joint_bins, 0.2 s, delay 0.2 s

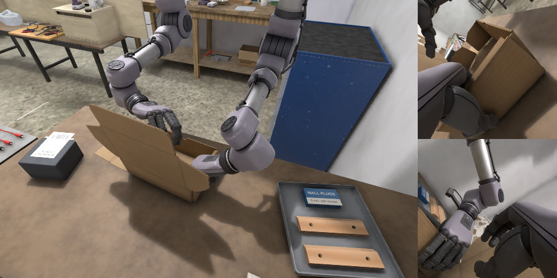R joints -18 -9 102 76 -71 -117, 335 16 158, 48 60 -65, -6 76 65, 31, tips 14 24 124, 23 70 125, 5 70 125, -11 40 66, -27 38 59. L joints -8 -4 89 42 -75 -111, 340 112 28, 26 -13 -96, 10 99 -10, 7, tips 15 -36 124, 21 -59 125, 5 -57 126, -12 -57 122, -31 -63 109. Torso joints 705. Base. Camera 660 284 561, -66 -31 -69, -43 90 1

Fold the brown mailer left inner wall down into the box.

129 128 127 129 128 128 83 128 128 128 128 128 128 128 128 128 128 128 128 128 128 128 129 128 126 128 129 128 0 128 128 128 128 128 128 128 128 128 128 128 128 128 128 128 128 127 128 128
